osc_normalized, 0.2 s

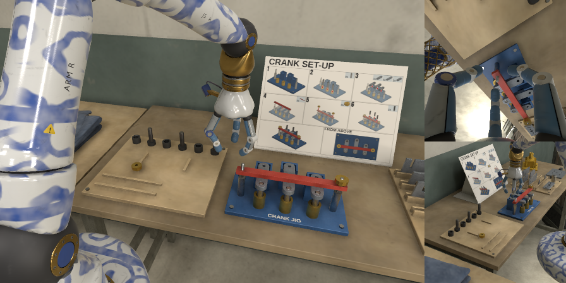R 481 -174 144, -1 1 -100, 49 -87 -1, 50, tips 0 -33 147, 29 16 147, -29 16 147. Base. Camera -106 -269 537, 81 20 -54, 24 -97 0

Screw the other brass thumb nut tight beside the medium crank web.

[0.006, 0.143, 0.003, -0.003, -0.015, 0.532, 0.30, 0.000, 0.000, 0.000, 0.000, 0.000, 0.000, 0.000, 0.000, 0.000, 0.000, 0.000, 0.000]
